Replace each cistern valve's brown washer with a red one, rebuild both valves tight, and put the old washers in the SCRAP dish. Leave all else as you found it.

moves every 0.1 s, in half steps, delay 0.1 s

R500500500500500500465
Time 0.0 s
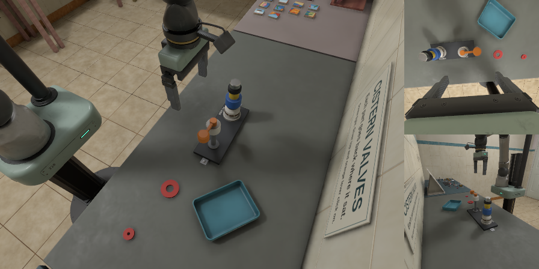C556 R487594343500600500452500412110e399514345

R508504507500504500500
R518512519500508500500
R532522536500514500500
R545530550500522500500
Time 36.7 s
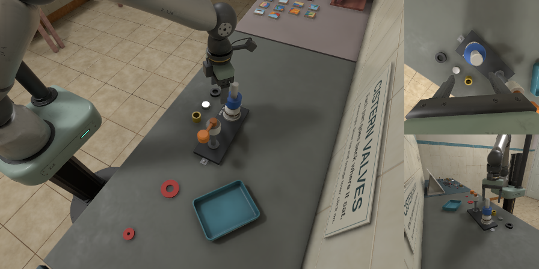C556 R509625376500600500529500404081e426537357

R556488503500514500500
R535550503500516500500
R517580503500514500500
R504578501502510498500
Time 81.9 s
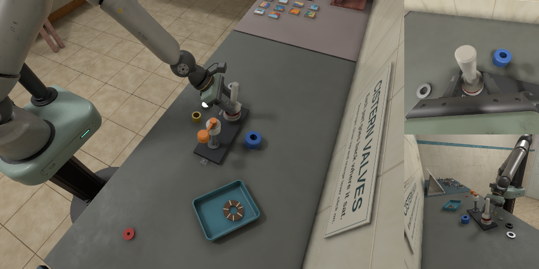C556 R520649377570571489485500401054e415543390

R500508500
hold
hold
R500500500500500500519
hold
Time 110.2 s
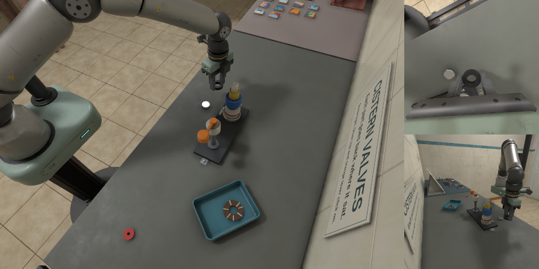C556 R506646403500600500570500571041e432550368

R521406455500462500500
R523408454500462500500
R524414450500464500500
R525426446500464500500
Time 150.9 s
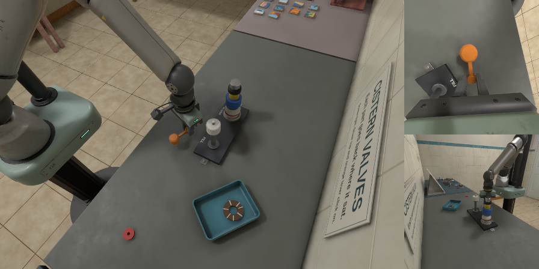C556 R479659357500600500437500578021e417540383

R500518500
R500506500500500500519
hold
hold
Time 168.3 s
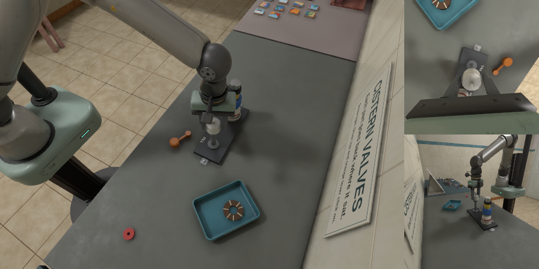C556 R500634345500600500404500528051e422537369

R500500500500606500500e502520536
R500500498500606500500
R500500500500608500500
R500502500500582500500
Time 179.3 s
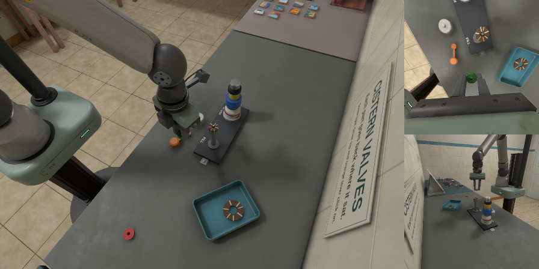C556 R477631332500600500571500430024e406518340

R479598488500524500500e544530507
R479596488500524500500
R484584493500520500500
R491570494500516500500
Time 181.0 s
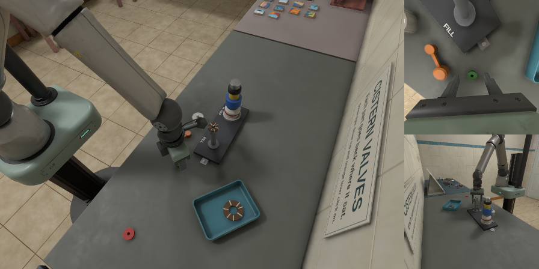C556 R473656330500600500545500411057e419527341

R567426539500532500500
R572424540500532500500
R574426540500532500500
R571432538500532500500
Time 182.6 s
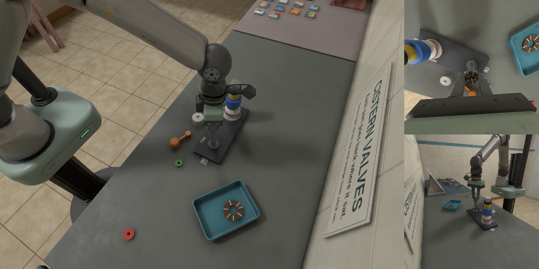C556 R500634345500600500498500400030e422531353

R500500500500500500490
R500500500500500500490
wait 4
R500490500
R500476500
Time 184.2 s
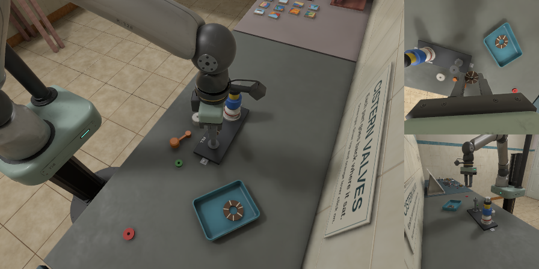C556 R500614323500600500486500401030e417526345

R498518402500512500500
R498544411500512498500
R499568425500512500500
R499584439500512500500e537536480
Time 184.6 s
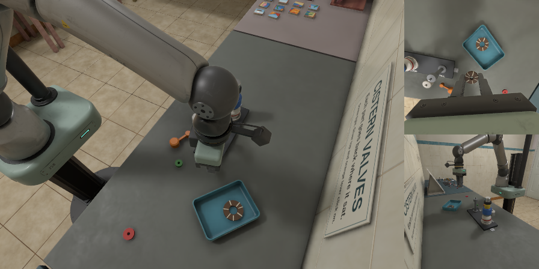C556 R499620306500600500478500403030e420529338

R500590449500512500500e537540482
R499592455498512500500
R499594455498512498500
R500594461500510498500
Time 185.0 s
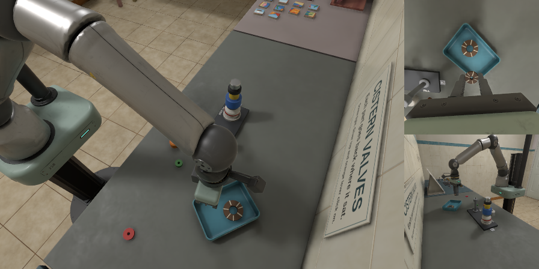C556 R499643293500600500468500405030e430540332

R501586473500510500500
R501574487500508500500
R500554498
R498534500500502500500
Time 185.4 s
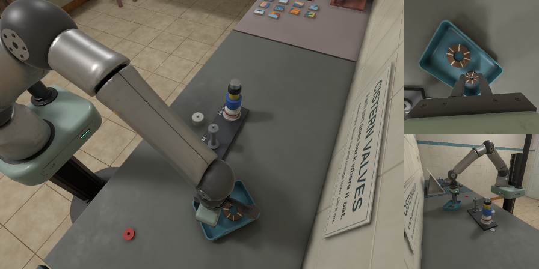C556 R499659289500600500463500407030e436548328

R500518502
R500508500500500500510
R500500500
hold
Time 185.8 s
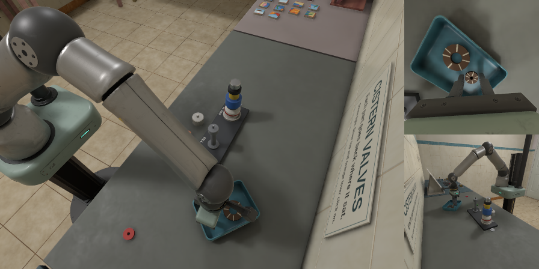C556 R499662290500600500462500407040e437550328

hold
R500500500
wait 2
R500478500500502500500
R496456499500504500515
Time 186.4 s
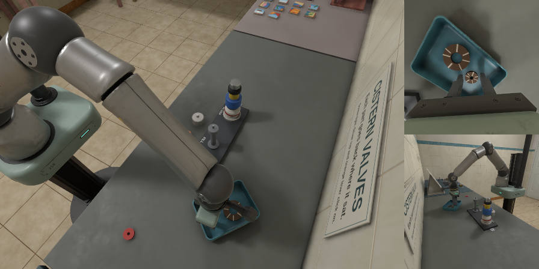C556 R499660290500600500462500408040e436549328

R472448494500506500500
R444456487500508500500
R416476481500510500500
R401498476500510500500e459452498
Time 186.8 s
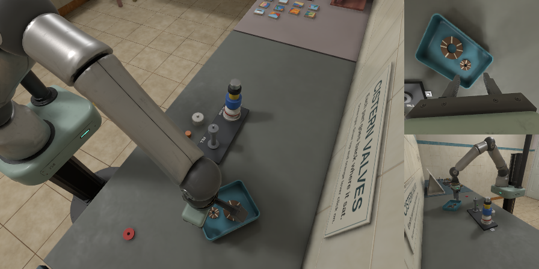C556 R488651287500600500456500410055e428538328

R395508475500510500500
R393510475500508500500
R394510473500508500500
R397510475500508502500
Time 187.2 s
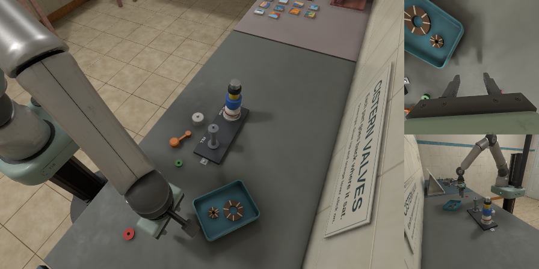C556 R468653282501600500451500413055e421531327

R397508475500508502500
R403508477500508502500
R423508481500508500500
R446506487
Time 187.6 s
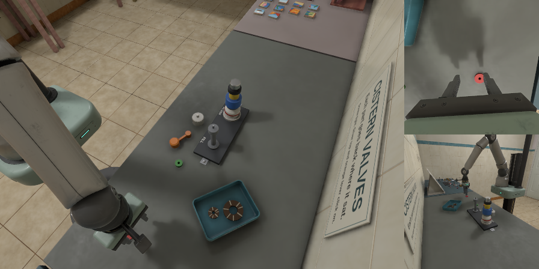C556 R444655277501600500445500416055e411524320

R472502494500502502500
R491500498
R500500500
hold
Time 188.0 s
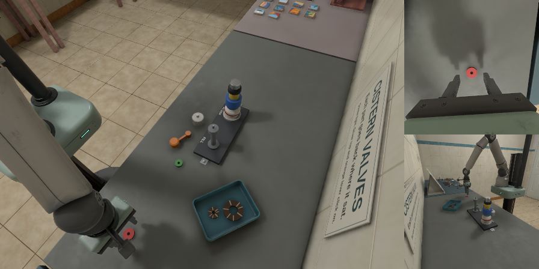C556 R441655276500600500445500417055e410523319

R500500500
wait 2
R500514500
R500528500
R500534500
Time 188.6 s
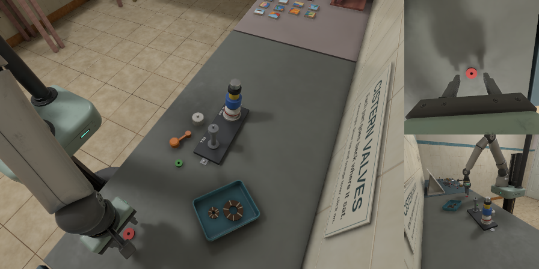C556 R441658276500600500445500417055e412525318

R500530500
R500518502
R500508502
hold
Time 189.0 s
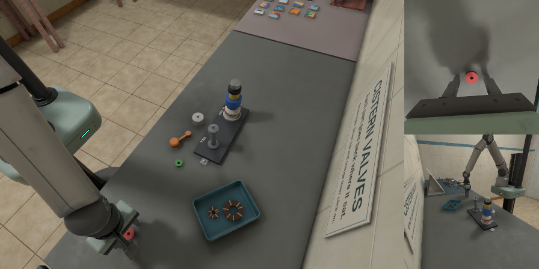C556 R441662276500600500445500417055e414527316

hold
R500500500500500500460
R500500500500500500460
R500500500500500500460
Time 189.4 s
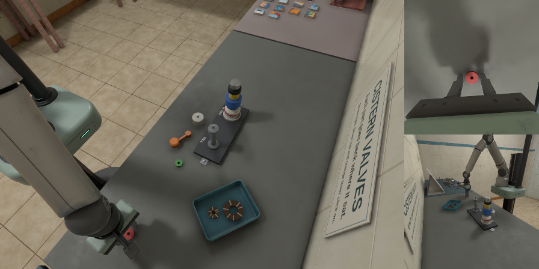C556 R441662276500600500445500417030e414527316

hold
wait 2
R502480502500496500500
R508460511500492500500
R528454535500488500500
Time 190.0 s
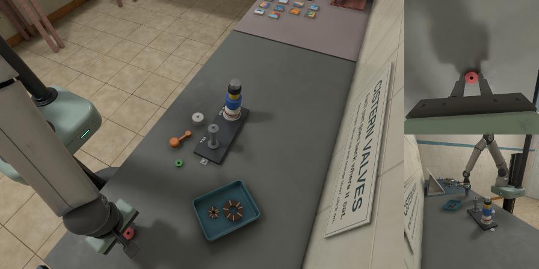C556 R441658277500600500447500415030e412525318

R549458557500486500500e495482556
R562462571500484500500
R565466576500484500500
R567468576500484500500
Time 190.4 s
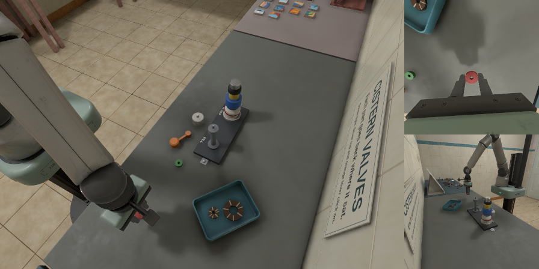C556 R454650291500600500457500410030e411521330

R567466576500482500500
R567466576500482500500
R565466576500484500500
R565466576500484500500
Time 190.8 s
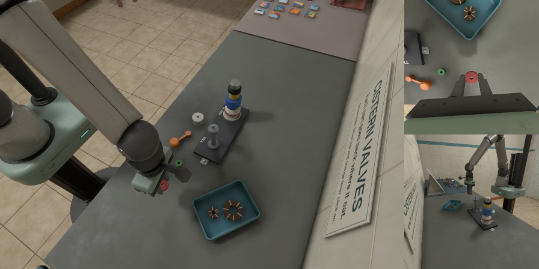C556 R468642308500600500469500405030e411521339

R565466576502484500500
R567466576502484500500
R567466576500484500500e512512536
R565466576500484498500e516516536
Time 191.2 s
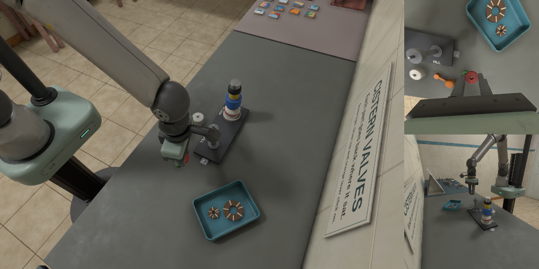C556 R483634325499600500481500402030e413523346

R565468574500484498500
R564468570500484500500
R559472567500484500500
R544490554502486500500
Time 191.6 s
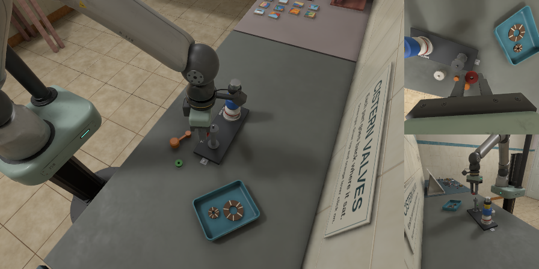C556 R497627341500600500493500400030e417527352

R527508533502490500500
R515512513500494500500
hold
hold
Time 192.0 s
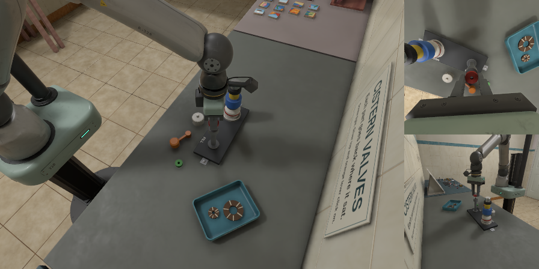C556 R501629345499600500499500400030e420530353

hold
hold
R500504500
R502508500
R502516500
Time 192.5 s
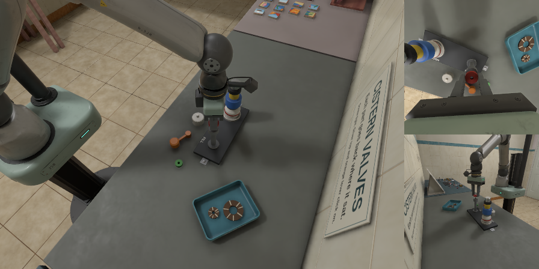C556 R501629345500600500499500400030e420530354

R500522500
R498526500
R500528500
R500530500
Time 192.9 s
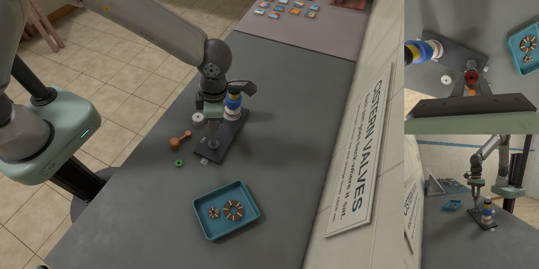C556 R500634345500600500499500400030e422532354

hold
R502510500
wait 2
R500506500
R500502500500500500519
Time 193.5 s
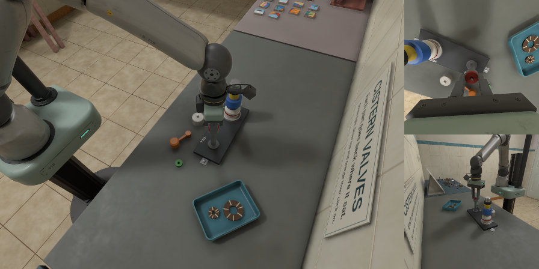C556 R501634345500600500499500400030e422532354

hold
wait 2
R500498500
hold
hold
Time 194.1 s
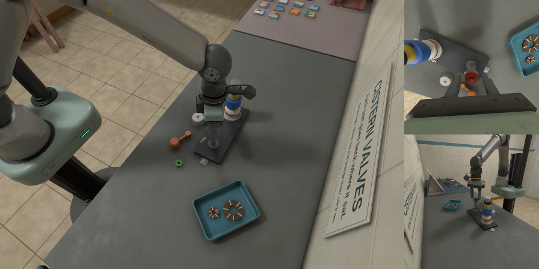C556 R501634345500600500499500400049e422532354

hold
R500480500500494500500
R495462497500488500500
R472466485500480500500
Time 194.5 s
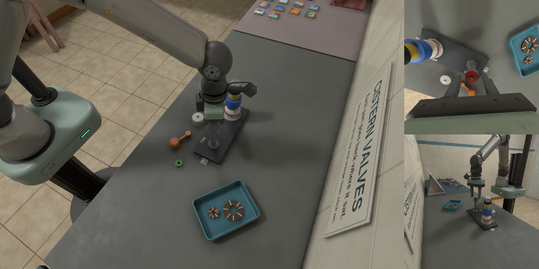C556 R500630345500600500503500400049e420530353

R447486472500472500500
R433516465500468500500
R431546461500468500500
R438568466500470500500e492492483
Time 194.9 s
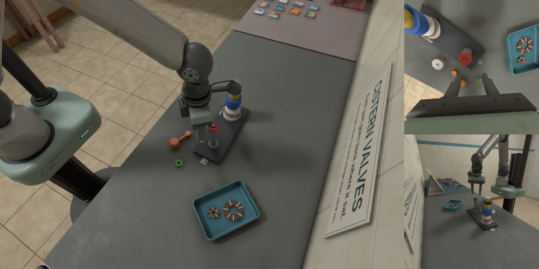C556 R487633338500600500526500403049e413523348

R444574469500470500500e505502485
R449576472500472500500
R453572473500474500500
R463556479500480500500
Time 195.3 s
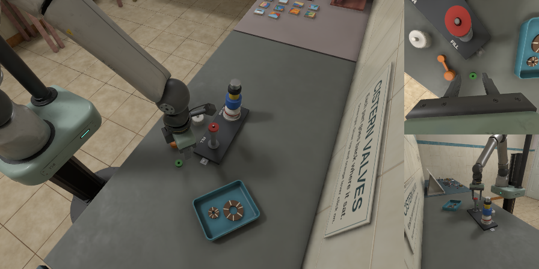C556 R476649331500600500546500411049e415524343

R473540487500486500500
R486520493
R495506497500498500500
hold
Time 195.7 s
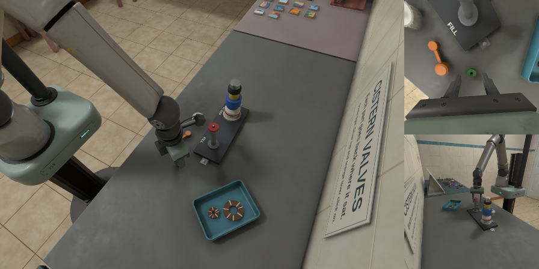C556 R472655329500600500551500414049e417525341

hold
hold
R500514500
R500528500
R500534500
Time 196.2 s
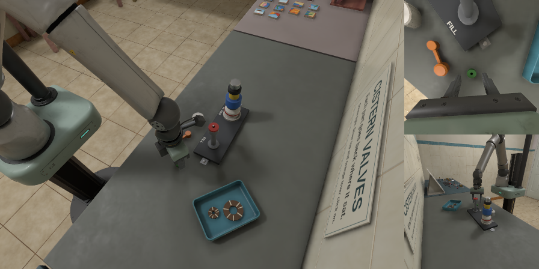C556 R472658329500600500552500414049e418527341

R500530500
R500520500
hold
R500502500
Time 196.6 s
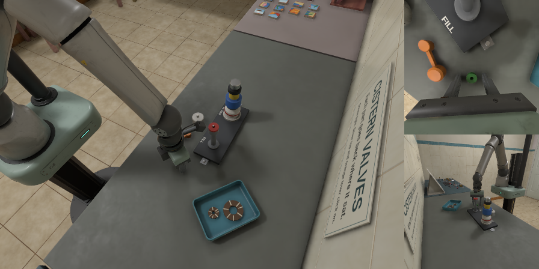C556 R472662329500600500552500414049e421529340

R500500500500500500460
R500500500500500500460
R500500500500500500466
R500500500
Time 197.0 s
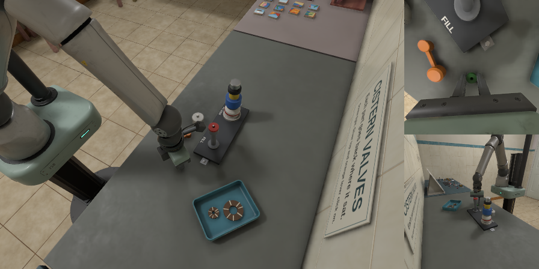C556 R472662329500600500552500414024e421529340

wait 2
R502478502500492500500
R507452505500482500500
R523430512500474500500
R539420520500468500500
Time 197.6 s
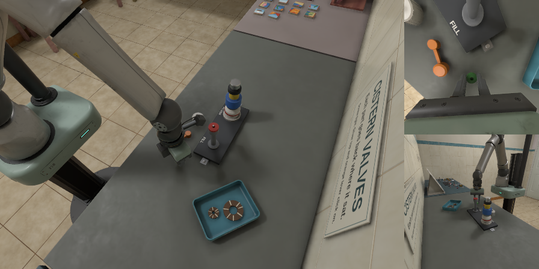C556 R474653331500600500561500421024e417525340

R548412527500464500500
R553410530500462500500e482488512
R558416533500462500500e492496512
R560426534500462500500
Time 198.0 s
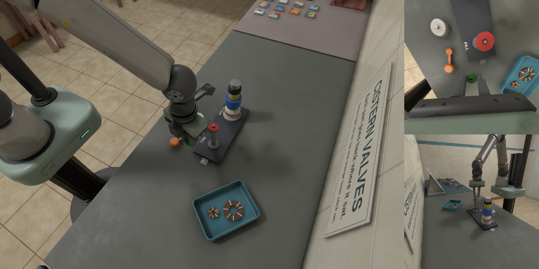C556 R484636336500600500579500439024e413522342

R567444535500464500500
R569468537500466500500
R551498528500472500500
R528518517500482500500
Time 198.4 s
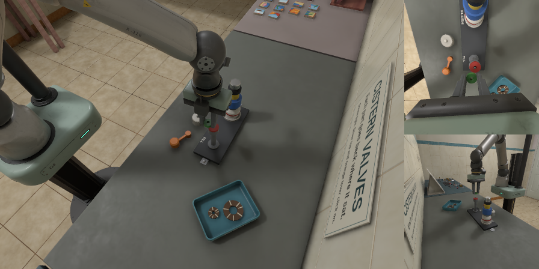C556 R499627344499600500593500464024e418527343

R511516506500490498500
R502508502
R498502500500500500500
hold
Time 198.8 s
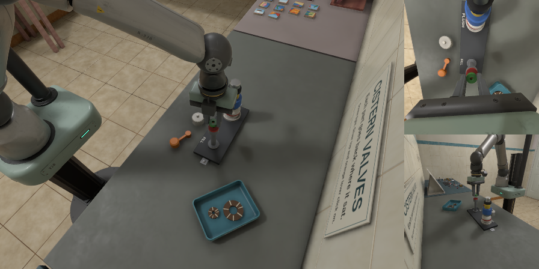C556 R500629345500600500595500468024e420529343

hold
hold
R500506500
R500514500
R500518500
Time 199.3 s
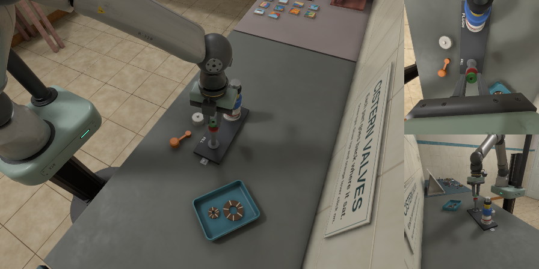C556 R500630345500600500595500468024e420529343

R500516500
R500510500
hold
hold
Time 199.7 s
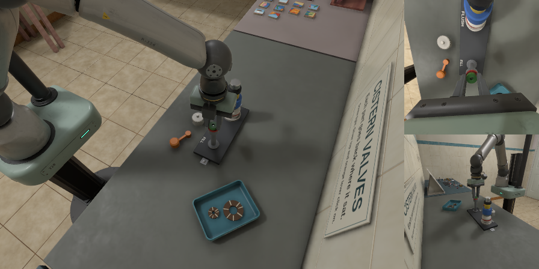C556 R500633345500600500595500468024e421530343

R500502500500500500519
hold
hold
hold
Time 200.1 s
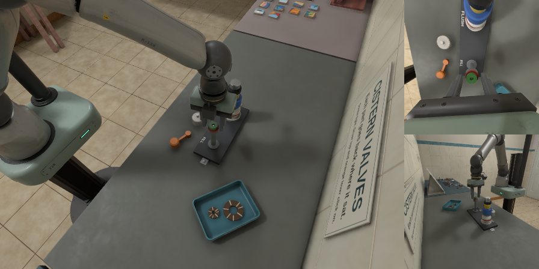C556 R500633345500600500595500468043e421530343

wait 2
R500484500500494500500
R498470502500486500524
R491466516500476500500
R485476534500470500500
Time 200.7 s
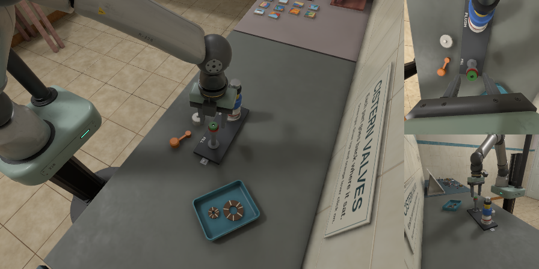C556 R500628346500600500597500478067e419528343

R477496548500466500500
R475518554500466500500
R475536554500466500500
R476546550500466500500
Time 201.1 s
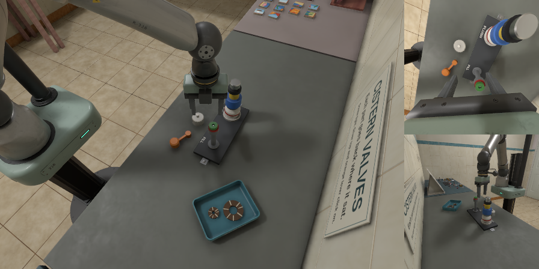C556 R495629356500600500600500500067e417526344

R477554546500464500500
R476558544500464500500
R478556543500466500500
R482552539500470500500
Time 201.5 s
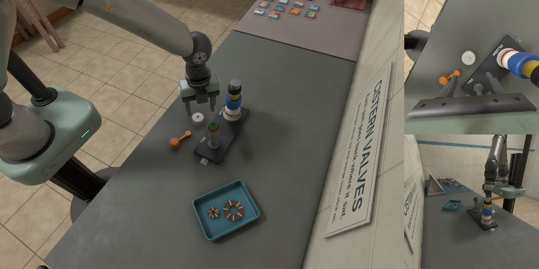C556 R489643367500600500595500530067e420529348

R486542532500476500500
R490528520500484500500
R492514512500492500500
R497506505
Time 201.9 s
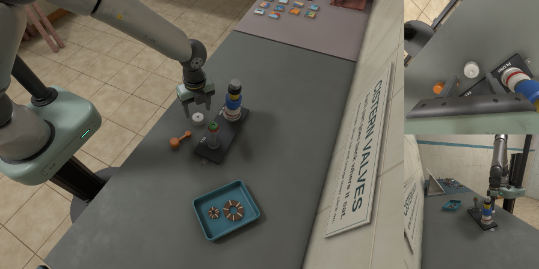C556 R487650372500600499591500542067e422532350

hold
hold
hold
R500522500e510510508
R500546500e520522510
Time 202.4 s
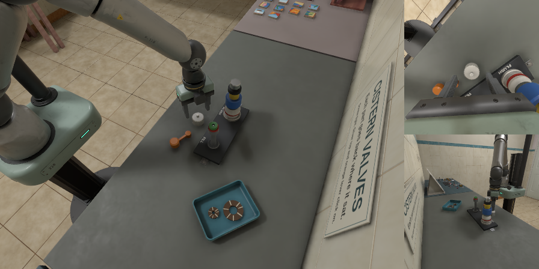C556 R487650372500600500591500542067e423532350

R500554500e524528507
R502548500e522526506
R500530500e515516505
R500512500e505506503
